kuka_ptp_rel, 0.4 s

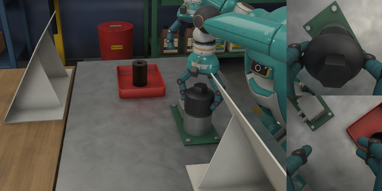R joints 138 71 -67 124 109 -83 131, 421 -67 182, 24 25 -94, 73 -68 0, 78, tips 0 -48 145, 12 47 147, -12 47 147. L joints 134 73 -82 112 -70 92 21, 470 167 108, 1 1 -100, 69 -72 0, 75, tips 0 46 145, 12 -45 147, -12 -46 146. Torso joints 330. Base. Camera 854 885 556, -25 -84 -48, -96 29 0

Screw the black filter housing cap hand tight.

R: PTP_REL {A1 0.05, A2 -0.05, A3 0.01, A4 -0.05, A5 0.02, A6 -0.04, A7 0.01}
R: GRIP(78.9)
L: PTP_REL {A1 -3.22, A2 -0.13, A3 4.27, A4 0.26, A5 -1.04, A6 1.82, A7 -47.88}
L: GRIP(59.9)
